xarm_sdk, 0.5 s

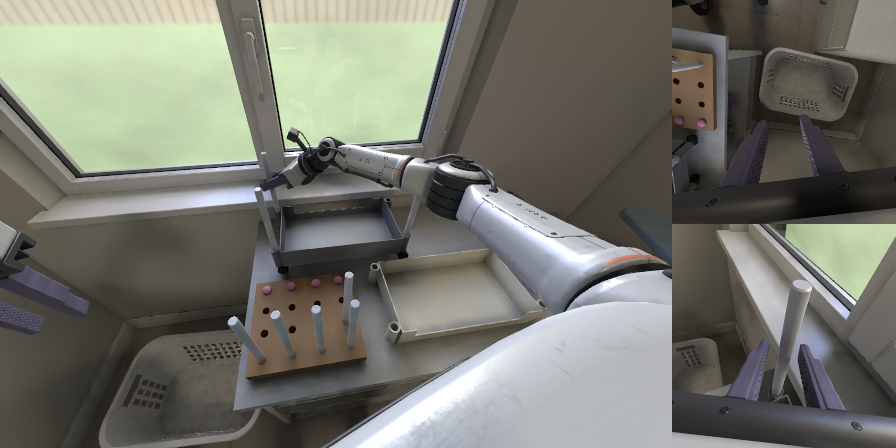R 773 -98 976, 61 58 -54, 69 -72 0, 39. L 452 280 1044, 9 -2 -100, -1 100 -2, 44. Base. Head -25 44. Camera 144 -35 1371, 65 -31 -69, -42 -91 0
right.set_servo_cartesian([773.3, -98.3, 976.2, 179.9, -57.2, 43.7])
right.set_gripper_position(262)
left.set_servo_cartesian([451.6, 280.3, 1044.3, -178.7, 5.0, -179.3])
left.set_gripper_position(290)
base.move(0.0, 0.0, 0.0)
head.move(-25.1, 43.9)

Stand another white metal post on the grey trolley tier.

right.set_servo_cartesian([724.9, -136.4, 998.8, 179.5, -56.9, 44.9])
left.set_servo_cartesian([451.7, 280.3, 1044.3, -178.7, 5.0, -179.3])
